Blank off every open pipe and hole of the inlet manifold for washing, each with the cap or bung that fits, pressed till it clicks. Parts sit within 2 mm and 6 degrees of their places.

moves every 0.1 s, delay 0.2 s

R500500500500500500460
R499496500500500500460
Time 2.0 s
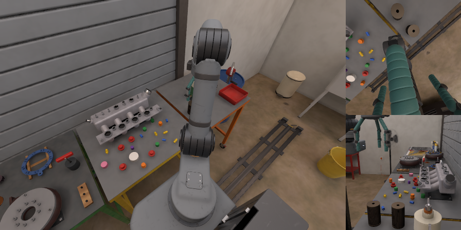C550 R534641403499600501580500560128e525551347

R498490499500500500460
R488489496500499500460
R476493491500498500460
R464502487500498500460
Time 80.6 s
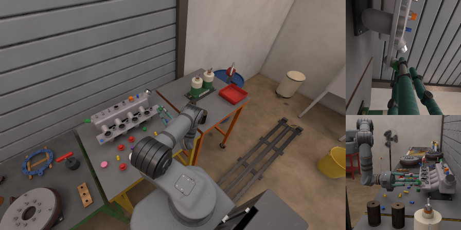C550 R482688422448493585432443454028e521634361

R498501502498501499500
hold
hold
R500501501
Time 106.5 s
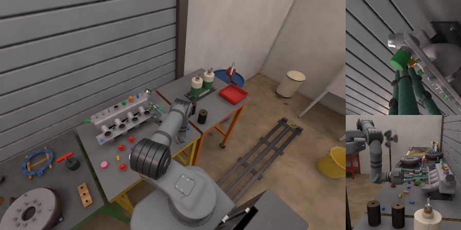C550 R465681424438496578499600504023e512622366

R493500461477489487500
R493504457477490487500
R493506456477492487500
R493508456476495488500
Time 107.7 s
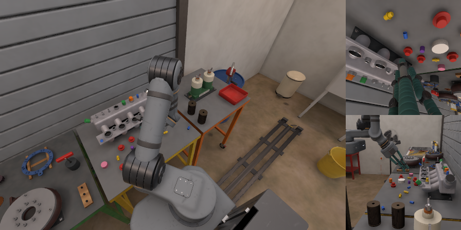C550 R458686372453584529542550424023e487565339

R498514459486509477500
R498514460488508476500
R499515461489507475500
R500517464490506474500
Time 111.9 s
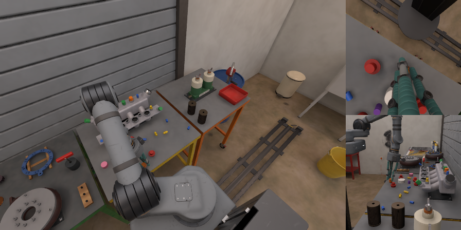C550 R460712337524597497536488407027e446582332

R496474507500495501500
R491471516499489502500
R485471526498482503500
R480473534497477503500
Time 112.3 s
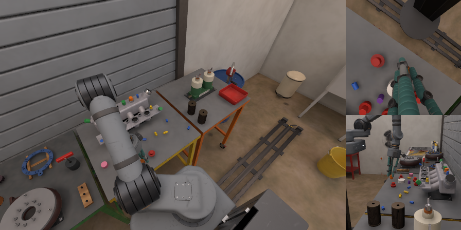C550 R457701341522597499544489411027e447571332

R478475538497475503500
R476478539498475503500
R475479540499475503500
R475480540500476503500
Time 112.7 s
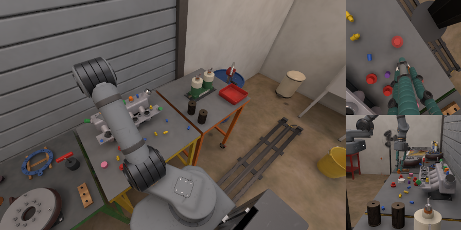C550 R448690356518598503573489433027e449563334

R475480541500476503500
R475481542501476502500
R475482542501476502500
R475482541501476502500
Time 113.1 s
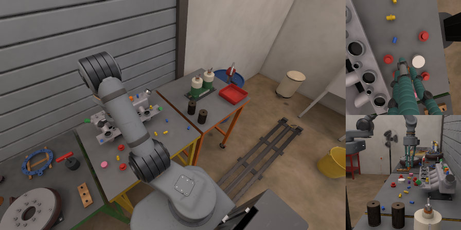C550 R437681374512599509593492464027e452562338

R475483541502476501500
R475484542502476501500
R475484542502476501500
R474485542503475501500
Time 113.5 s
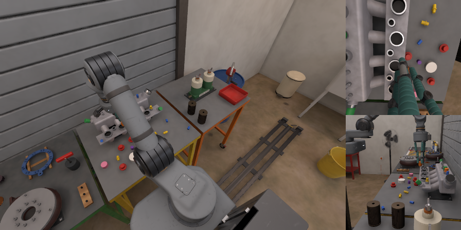C550 R426673392507599514600493499027e452566345

R474486543504475500500
R474488543504475500500
R474491543504475500500
R477497538504478500500
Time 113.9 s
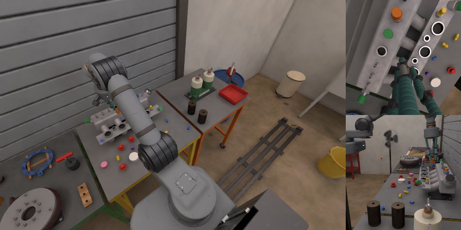C550 R415667410501598519593492535027e450576354

R482506530504482500500
R488511519504488500500
R493512509
R497509503
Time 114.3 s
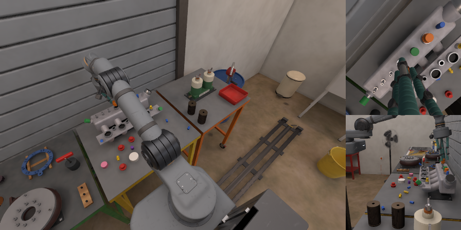C550 R408669423497597523580489559027e448590360

hold
hold
R500500500
hold
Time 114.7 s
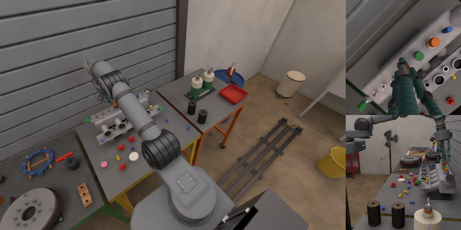C550 R407671424496597524580489559027e447591361

R500501500
R500502500500500499500
R500504500
R500505500
R500506500
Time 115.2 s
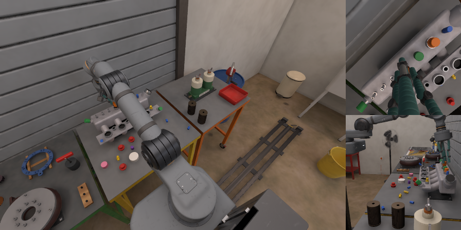C550 R407672424497597524580488559027e447592361

R500506500
R500506500
R500507500
R500509500
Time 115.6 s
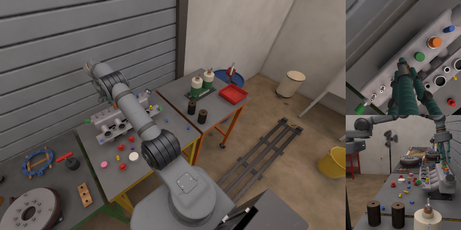C550 R407674424497597524580488559027e446593362

R500511500
R500511500
R500513500
R500515500
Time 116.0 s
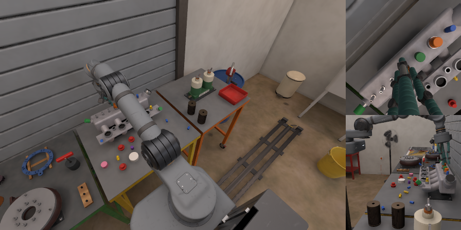C550 R407675424496597525580488559027e446593362

R500517500
R500519500
R500521500
R500521500
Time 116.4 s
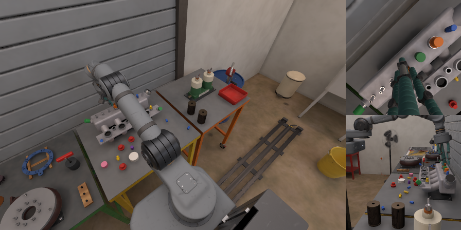C550 R407676425496597525580488559027e446593362

R498503503499500500500
R499503502498500499500
hold
hold
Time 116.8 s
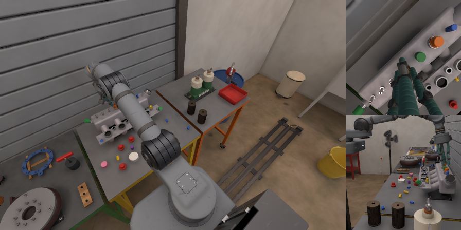C550 R408676423497597524580488559027e447593361

hold
hold
R500502501
R500501501
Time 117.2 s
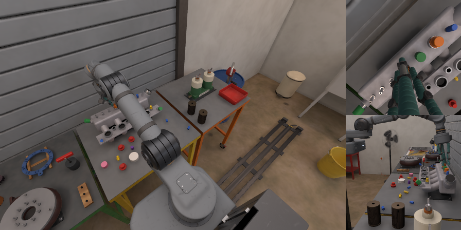C550 R407676424497597524580488559027e446593362

hold
hold
R500501501500500500510
hold
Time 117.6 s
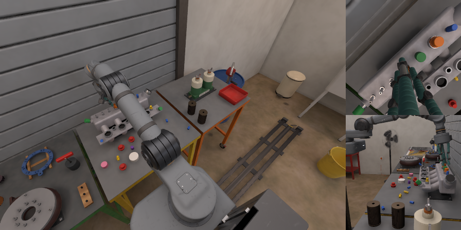C550 R407676424497597524580488559027e447593361

hold
hold
R500496499
R500489499
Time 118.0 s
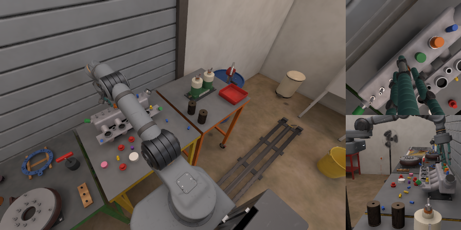C550 R408676424497597524580488559037e447593361

R502483494499499499500
R506479485498498499500
R510484472497497499500
R514495458496496498500
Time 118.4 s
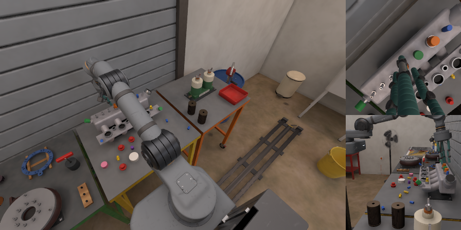C550 R409670420497597523579488560037e448587359

R515506449494495497500
R514513447494494497500
R513517448494495497500
R512520448493495498500
